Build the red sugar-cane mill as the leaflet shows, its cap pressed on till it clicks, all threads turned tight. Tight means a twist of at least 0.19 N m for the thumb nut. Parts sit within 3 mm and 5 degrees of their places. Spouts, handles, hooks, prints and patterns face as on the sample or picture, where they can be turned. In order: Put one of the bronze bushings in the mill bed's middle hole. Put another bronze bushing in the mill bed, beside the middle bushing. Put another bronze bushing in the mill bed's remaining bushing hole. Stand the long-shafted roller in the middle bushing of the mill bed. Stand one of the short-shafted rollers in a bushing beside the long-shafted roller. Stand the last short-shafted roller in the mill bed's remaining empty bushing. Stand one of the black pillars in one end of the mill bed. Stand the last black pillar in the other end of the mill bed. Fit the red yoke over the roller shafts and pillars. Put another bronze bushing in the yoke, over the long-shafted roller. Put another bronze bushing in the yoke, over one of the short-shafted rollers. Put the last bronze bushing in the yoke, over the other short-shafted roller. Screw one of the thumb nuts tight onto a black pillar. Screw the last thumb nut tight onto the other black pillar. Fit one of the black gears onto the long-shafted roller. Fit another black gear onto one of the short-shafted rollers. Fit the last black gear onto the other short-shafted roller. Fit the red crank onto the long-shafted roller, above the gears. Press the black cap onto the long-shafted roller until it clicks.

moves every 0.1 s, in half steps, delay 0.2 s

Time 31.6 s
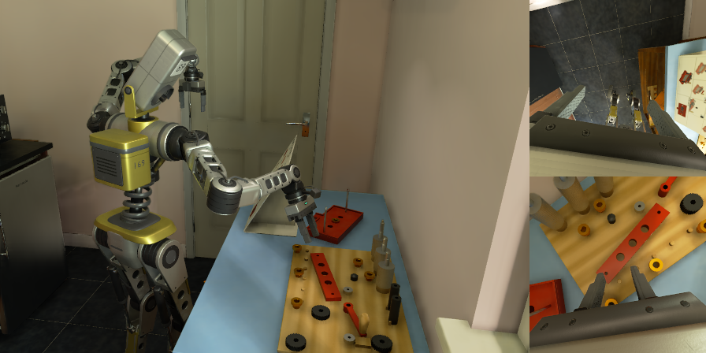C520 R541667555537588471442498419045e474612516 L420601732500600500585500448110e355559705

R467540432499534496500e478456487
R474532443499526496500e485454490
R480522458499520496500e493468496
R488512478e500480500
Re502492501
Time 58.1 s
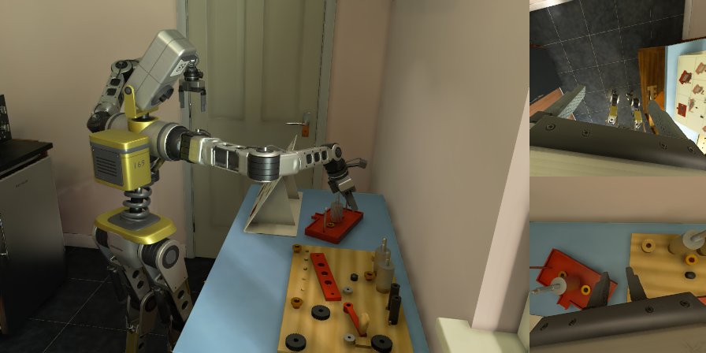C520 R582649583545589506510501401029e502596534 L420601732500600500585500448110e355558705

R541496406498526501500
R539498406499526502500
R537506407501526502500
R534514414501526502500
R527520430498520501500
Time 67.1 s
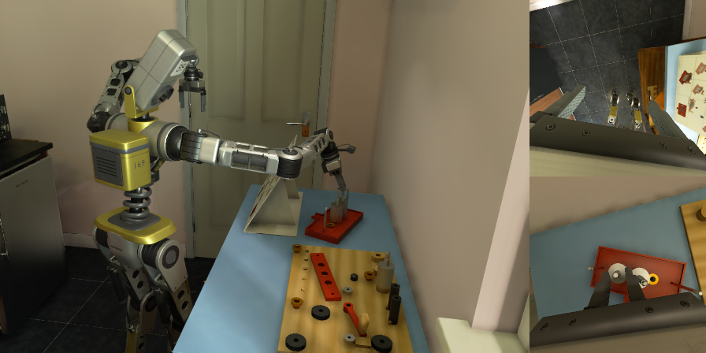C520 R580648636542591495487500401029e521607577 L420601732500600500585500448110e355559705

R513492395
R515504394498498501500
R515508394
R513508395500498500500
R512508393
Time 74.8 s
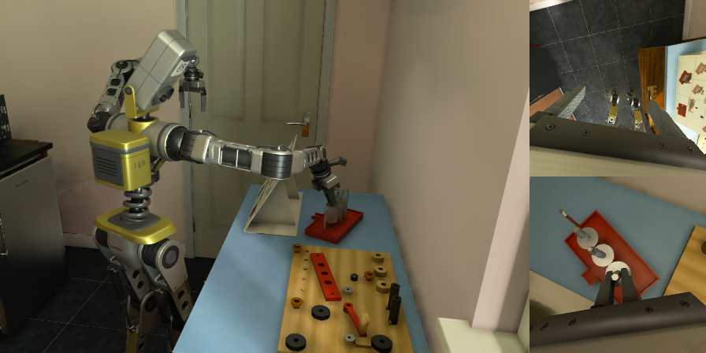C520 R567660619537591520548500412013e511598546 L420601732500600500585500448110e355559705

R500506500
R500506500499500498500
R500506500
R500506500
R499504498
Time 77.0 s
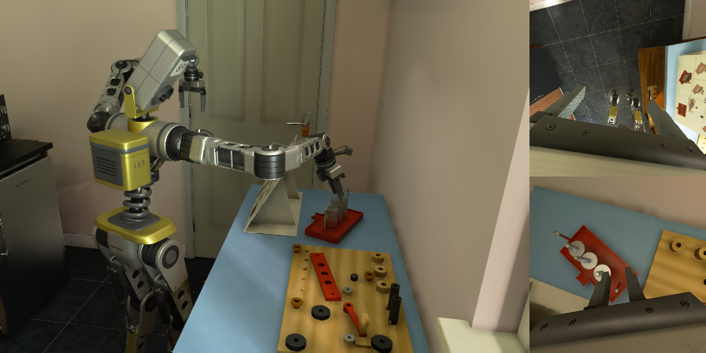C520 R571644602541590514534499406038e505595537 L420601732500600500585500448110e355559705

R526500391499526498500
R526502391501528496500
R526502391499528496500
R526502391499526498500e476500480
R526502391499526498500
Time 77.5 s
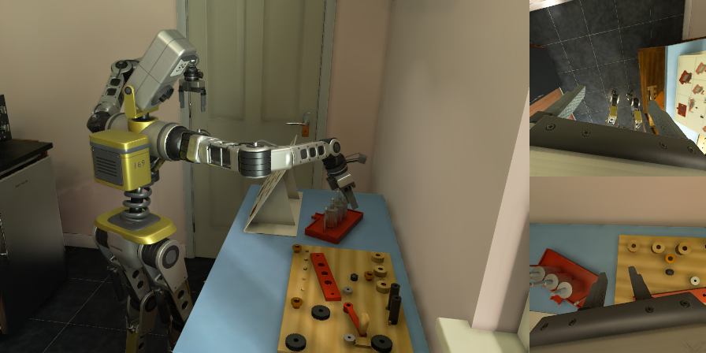C520 R578643572546589503509499400038e495590528 L420601732500600500585500448110e355559705

R526502391499528498500
R524508392499526498500
R525514394499524496500
R525524396499524496500
R524532398499526498500
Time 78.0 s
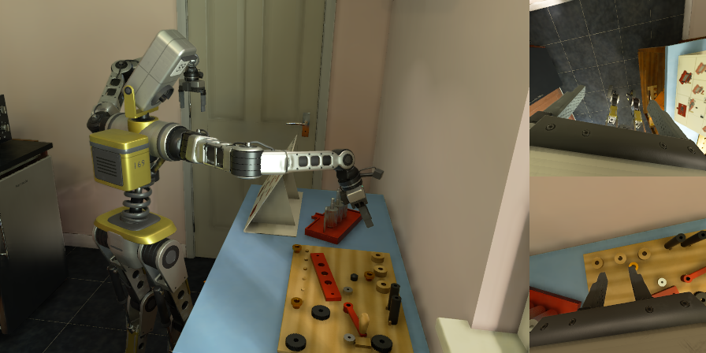C520 R585645542547588492485499401038e491590525 L420601732500600500585500448110e355559705

R522540400499526498500e515518508
R523544402499526496500e522524513
R523546402499526496500e528526519
R522546407499524498500
R519538424499518498500
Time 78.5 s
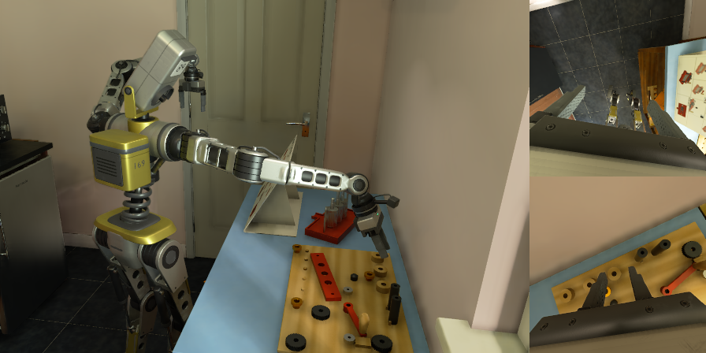C520 R592656514545587480461499408038e496595528 L420601732500600500585500448110e355559705

R512526447499514498500
R507512471
hold
hold
hold
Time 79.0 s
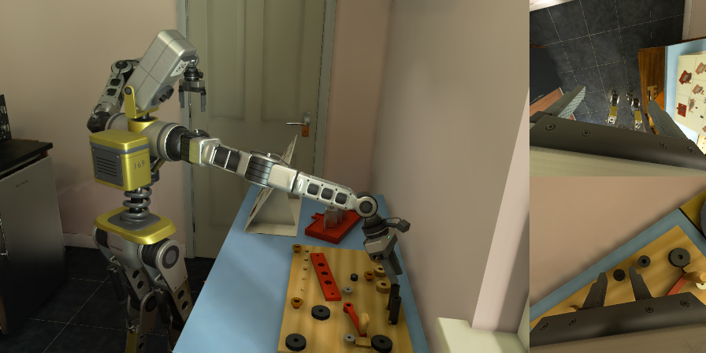C520 R595662502544587476451500413038e502600534 L420601732500600500585500448110e355559705

R498516501
R498532501500502500500
R499536502
R499534502
R500532500
R500528500
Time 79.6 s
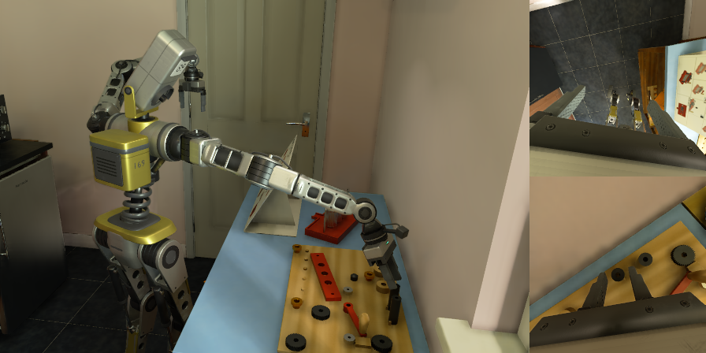C520 R594668502544586475451500413038e504602535 L420601732500600500585500448110e355559705

R500518500
R500506500
hold
R500498500500500500462
R500500500
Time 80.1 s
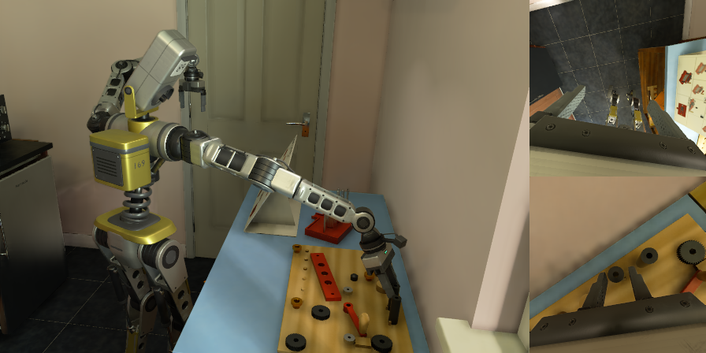C520 R594673502544586475451500413038e505603537 L420601732500600500585500448110e355559705

hold
hold
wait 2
R498486515501496502500
R497468536501492502500
R499458563499484498500
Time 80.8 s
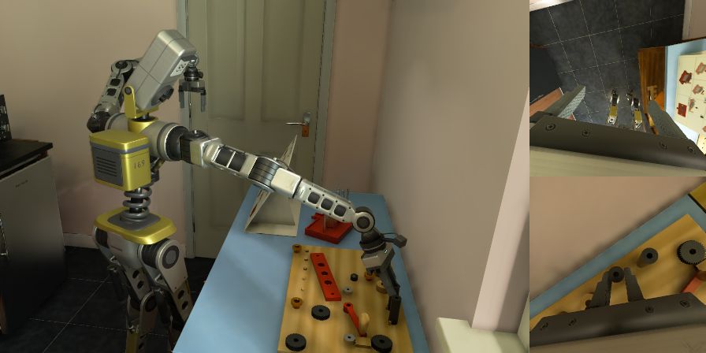C520 R594673503544587475451500413023e504602536 L420601732500600500585500448110e355559705

R499460587499476498500e469476469
R498466600499470498500e475482476
R500472604500468500500e484490486
R498478606500468500500
R497480609502468499500
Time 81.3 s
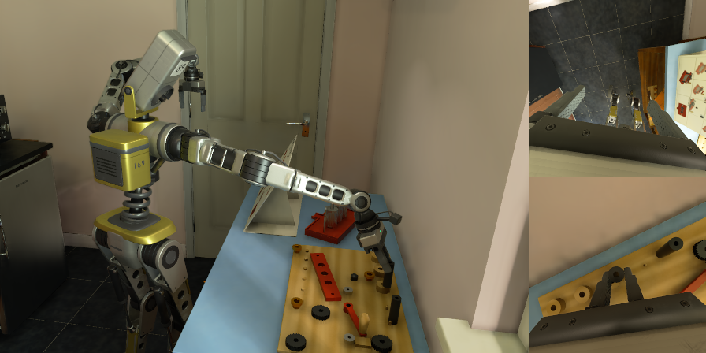C520 R594663524548586484470499405023e498596529 L420601732500600500585500448110e355559705

R496480607502470499500
R496478607500470500500
R497478609500470500500
R497480609501470502500
R496480607501468502500
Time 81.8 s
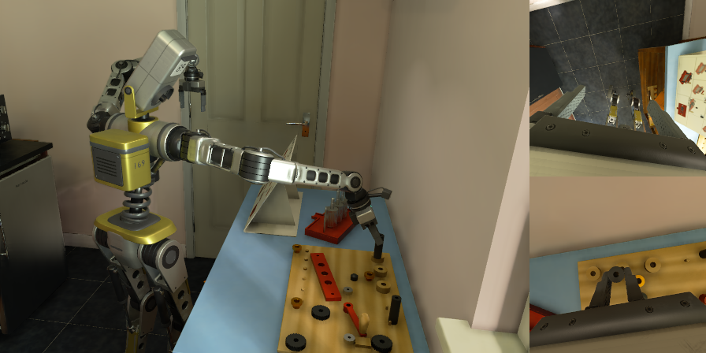C520 R593657553551586499499499400023e499595531 L420601732500600500585500448110e355559705

R494480607500468500500e522514521
R494478607502470499500
R494478607502470499500
R494480607500470500500
R494480607500470500500
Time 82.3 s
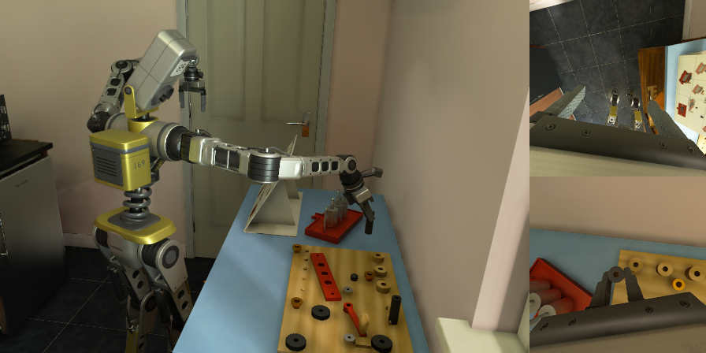C520 R592652583548587514528500404023e505597537 L420601732500600500585500448110e355559705

R494478607500470500500
R494478605502470499500
R496478605502470499500
R494478605500470500500
R492480608499468498500
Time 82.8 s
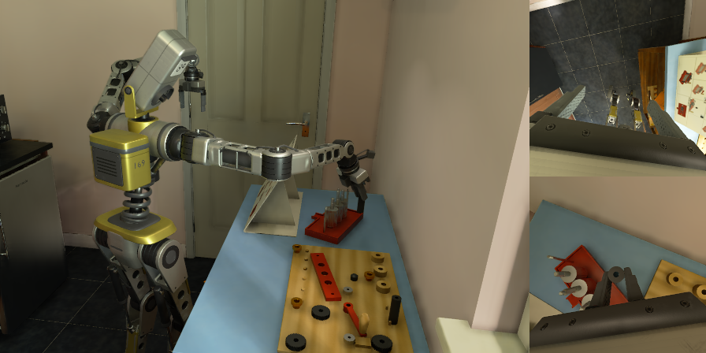C520 R590646612542587527554500416023e514599551 L420601732500600500585500448110e355559705

R492484608501466498500
R494488605502468499500
R494492599500472500500e519500578
R496498582500478500500e514494567
R496502559500486500500e506502550
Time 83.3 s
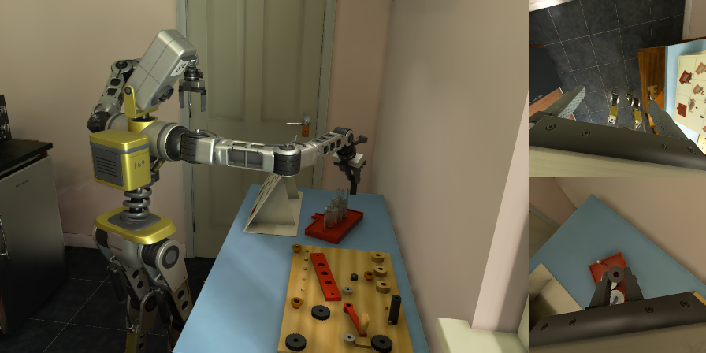C520 R588642642532587538577500436023e521601571 L420601732500600500585500448110e355558705

R498502530502494499500e505504526
hold
hold
R499498498500500500500
R498500501
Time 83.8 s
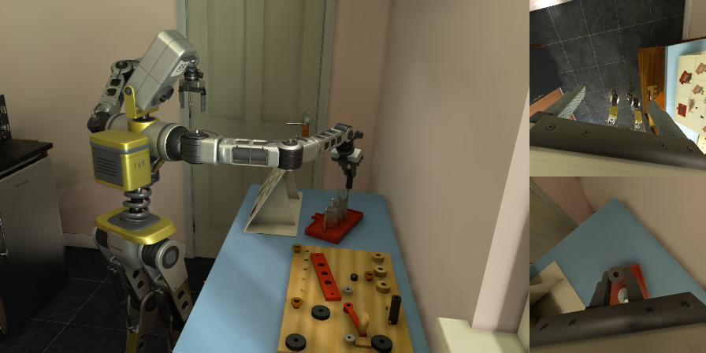C520 R588643652528587541582500443023e522601578 L420601732500600500585500448110e355559705

R498502501
R496506499
R498510499
R499510498
R500510500
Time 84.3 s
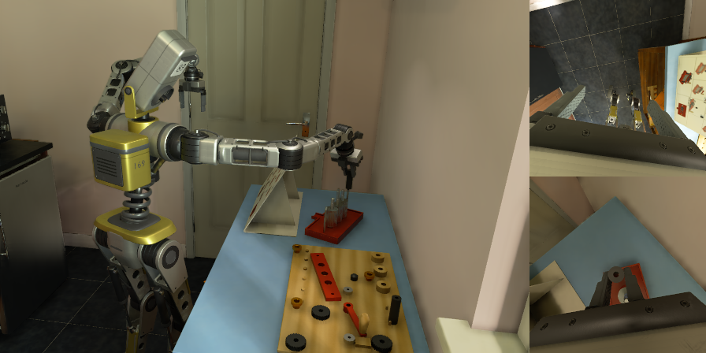C520 R587644652528587541582500443023e522602577 L420601732500600500585500448110e355559705

R500510500
R500510500
R500510500
R500508500
R500510500
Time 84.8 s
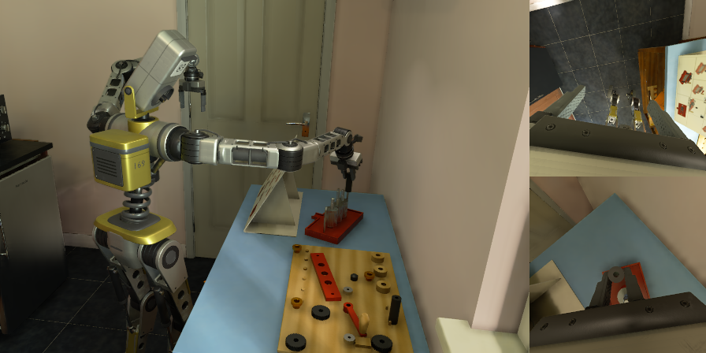C520 R587647652528587541582500443023e522603577 L420601732500600500585500448110e355559705

hold
R500502500
hold
hold
R500524500
R500550500
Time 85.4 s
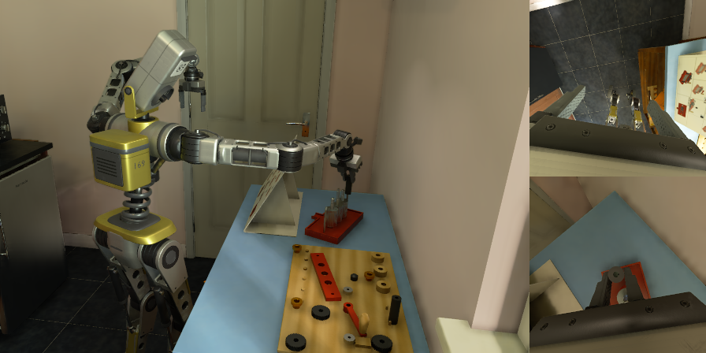C520 R587649652528587541582500443023e522603577 L420601732500600500585500448110e355559705

R499570498
R499572498
R500558500
R500538500
R500524500
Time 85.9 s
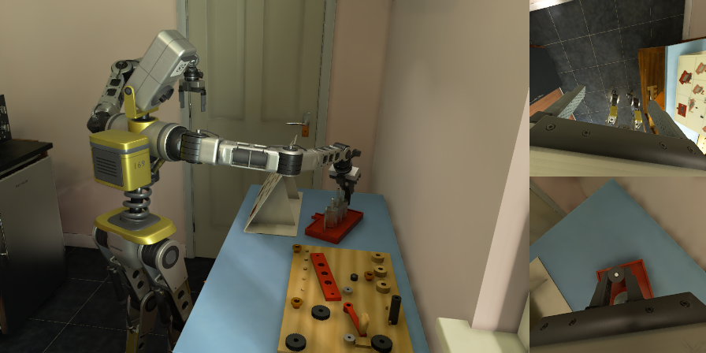C520 R587664652528587541582500443023e521608578 L420601732500600500585500448110e355559705

R500518500
R500510500
hold
hold
R500502500
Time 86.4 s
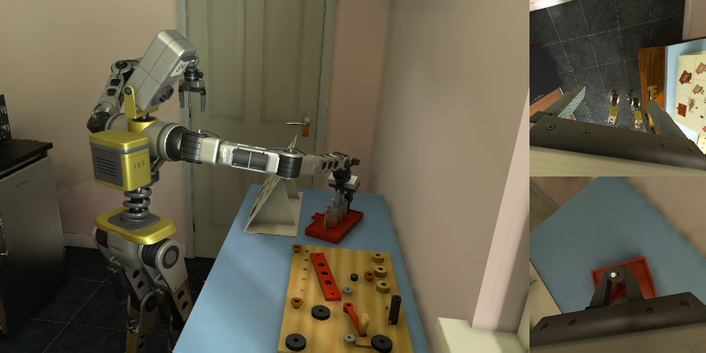C520 R587669652529586542582500443023e521610579 L420601732500600500585500448110e355559705

R500500500498498501513
hold
R500500500500500500500
hold
R501496498
R501472498
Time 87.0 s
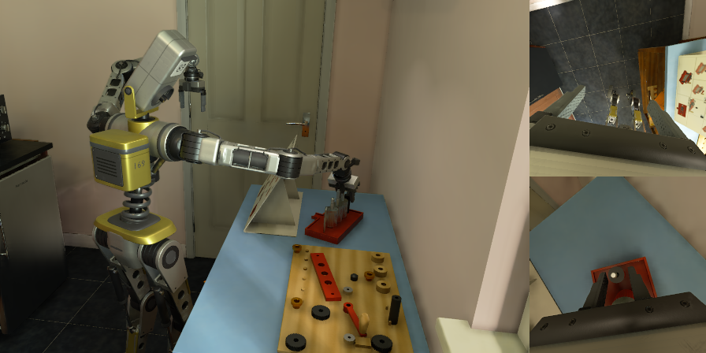C520 R587670652528587541583500444036e521610579 L420601732500600500585500448110e355559705

R500444494500502500500
R500424469499508498500
R504420439501516498500
R506430415501520498500
R505446403499522498503
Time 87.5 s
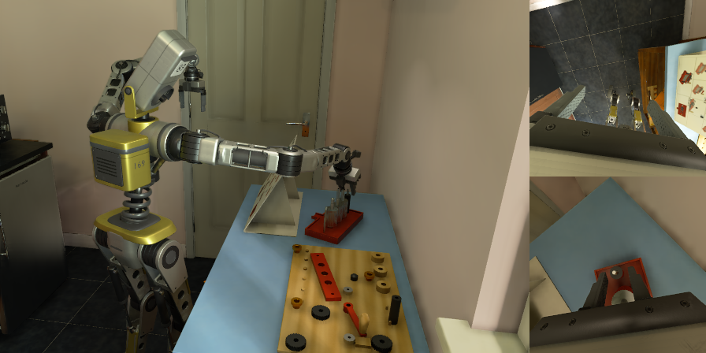C520 R587657647531586540580499440036e521604570 L420601733500600500585500448110e355559705

R505464397501526498500
R505480391501530498500
R505496389501530496500
R505508389501530496500
R506514386499530498500
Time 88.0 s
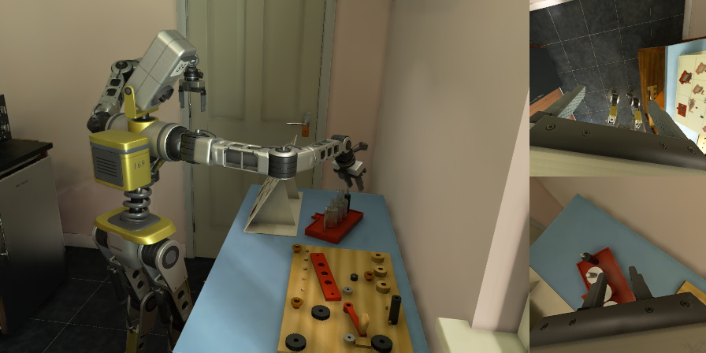C520 R589646619543585532563498422039e513599549 L420601732500600500585500448110e355559705

R506514386501528498500
R504514387501528496500e461490449
R502514387501528496500e460496453
R505514389501528498500e462492461
R504514387499530498500
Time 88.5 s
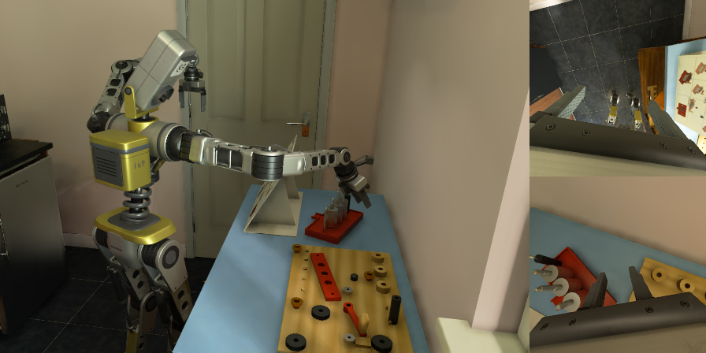C520 R590649588553583519539497408039e502596534 L420601732500600500585500448110e355559705

R504514385499530496500
R504512387501528496500
R504512387501528496500
R504514387501528496500e476500482
R504514385501530496500e477504484
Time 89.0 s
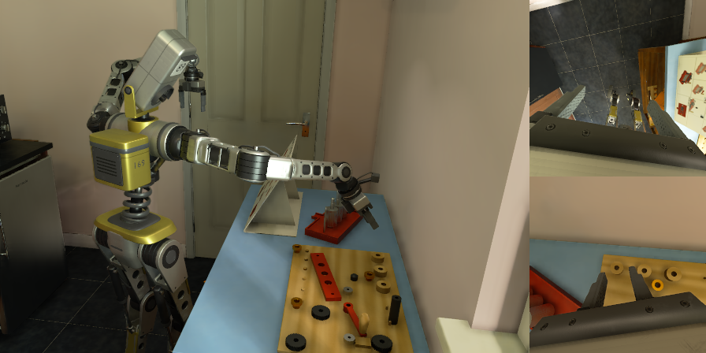C520 R591653557559581505512497401039e493593526 L420601732500600500585500448110e355559705

R502514385501530498500e487504489
R502512387499528498500e490506492
R502512385499528496500
R502514385501530496500
R502514385501532496500
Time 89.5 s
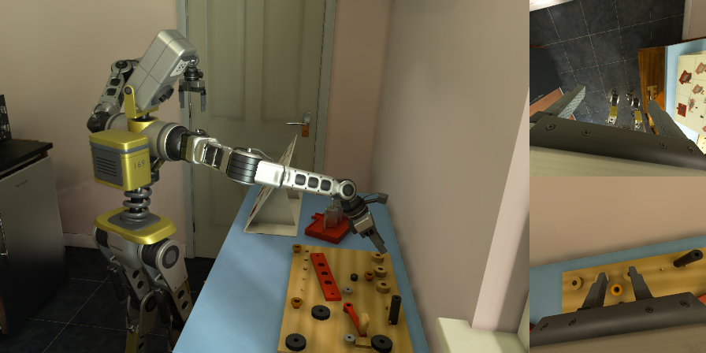C520 R592657525560579489485498401039e489594523 L420601732500600500585500448110e355559705

R502514387499530496500
R501514392499528496500
R501512413501522498500
R501510435501514498500
R501506466499508498500
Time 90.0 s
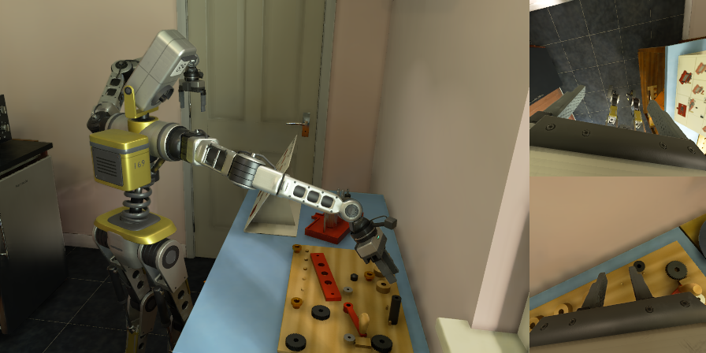C520 R592661495558577473458499409039e493599525 L420601732500600500585500448110e355559705

R499500490
hold
hold
R498516501
R496532501501500502500
